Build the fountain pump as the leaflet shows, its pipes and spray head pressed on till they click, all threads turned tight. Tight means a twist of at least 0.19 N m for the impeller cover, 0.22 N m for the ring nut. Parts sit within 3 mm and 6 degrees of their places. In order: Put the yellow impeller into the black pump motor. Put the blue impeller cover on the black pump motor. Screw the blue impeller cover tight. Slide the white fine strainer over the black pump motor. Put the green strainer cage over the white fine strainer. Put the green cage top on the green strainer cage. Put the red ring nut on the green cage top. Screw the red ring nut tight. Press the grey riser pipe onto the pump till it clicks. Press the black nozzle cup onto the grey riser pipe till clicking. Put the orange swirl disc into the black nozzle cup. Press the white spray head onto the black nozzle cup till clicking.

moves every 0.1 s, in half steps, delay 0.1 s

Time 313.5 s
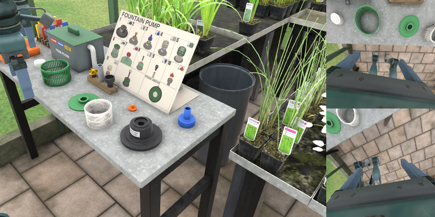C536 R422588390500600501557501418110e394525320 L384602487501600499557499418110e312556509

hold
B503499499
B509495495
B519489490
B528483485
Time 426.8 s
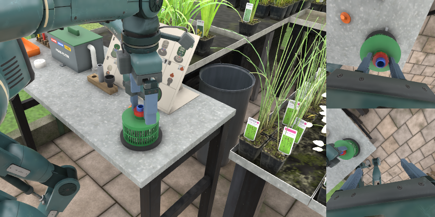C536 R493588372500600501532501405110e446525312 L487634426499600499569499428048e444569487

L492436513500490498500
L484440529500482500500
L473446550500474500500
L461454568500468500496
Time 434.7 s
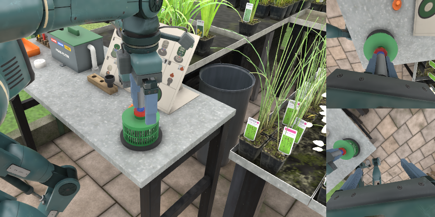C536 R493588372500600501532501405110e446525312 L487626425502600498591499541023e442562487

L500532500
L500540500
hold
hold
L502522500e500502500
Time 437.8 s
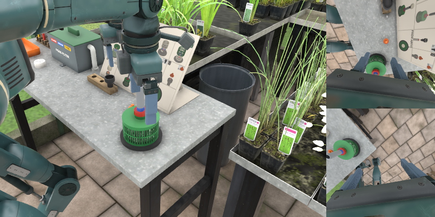C536 R493588372500600501532501405110e446525312 L469609462502600498591499541060e418555520

L456544585502500502500e429526551
L457550583e428526545
L459556579e431534538
L461562576e434538532
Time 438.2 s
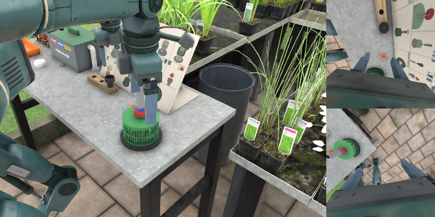C536 R493588372500600501532501405110e446525312 L459619481501600499591499541060e402562531

L467566563e441530525
L476566544e464526513
L487550524
L496522511
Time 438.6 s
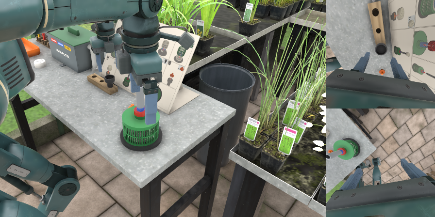C536 R493588372500600501532501405110e446525312 L452635495501600499591499541060e389570537

hold
hold
hold
hold
hold
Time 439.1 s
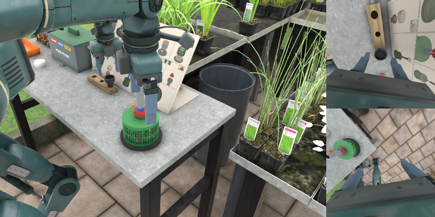C536 R493588372500600501532501405110e446525312 L452636496501600500591499541060e389570537

L502500500
hold
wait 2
L500520498
L500540498
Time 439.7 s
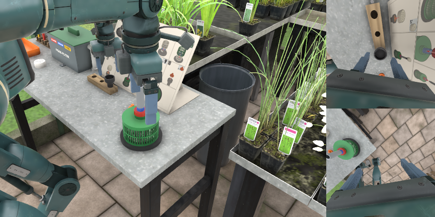C536 R493588372500600501532501405110e446525312 L452636496501600500591499541060e389570537

L500546500
L500538500
L500522500
L500508500
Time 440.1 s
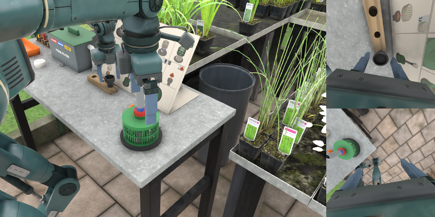C536 R493588372500600501532501405110e446525312 L452646496501600500591499541060e390573537

hold
L500500500500500500470
hold
hold
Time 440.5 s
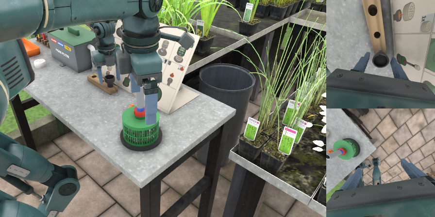C536 R493588372500600501532501405110e446525312 L452646496501600500591499541057e390573537

hold
hold
hold
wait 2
L500472500
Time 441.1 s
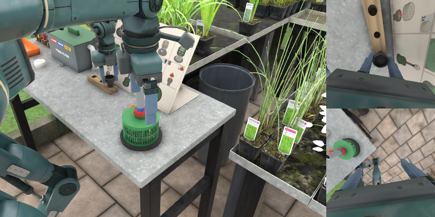C536 R493588372500600501532501405110e446525312 L452646496501600500591499541041e390573537

L502442498
L508424485
L516418469
L525418452e542458482
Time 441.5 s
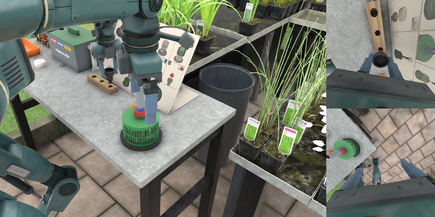C536 R493588372500600501532501405110e446525312 L453636495501600499591499541041e390570537

L532424439
L536430430
L538436426
L539442424
